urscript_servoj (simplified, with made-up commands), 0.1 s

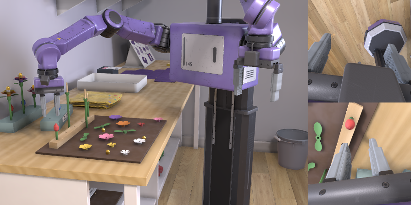R joints 111 13 31 46 119 86 -74, 667 -248 120, 0 -1 -100, 88 -48 0, 33. L joints 155 -13 -36 103 49 -77 -21, 456 402 254, 0 0 -100, 0 -100 0, 94. Torso joints 712. Base. Camera 1353 845 484, -72 -64 -26, -67 74 0
right: servoj([1.9444, 0.2352, 0.5378, 0.8115, 2.0816, 1.5056, -1.2970])
right: rq_move(167)
left: servoj([2.7043, -0.2261, -0.6361, 1.7960, 0.8538, -1.3526, -0.3584])
left: rq_move(0)
set_torso([0.712])
set_base([0.000, 0.000, 0.0000])

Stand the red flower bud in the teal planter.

right: servoj([1.9073, 0.1809, 0.5608, 0.7743, 2.0866, 1.4952, -1.2290])
left: servoj([2.7054, -0.2269, -0.6356, 1.7968, 0.8542, -1.3536, -0.3574])
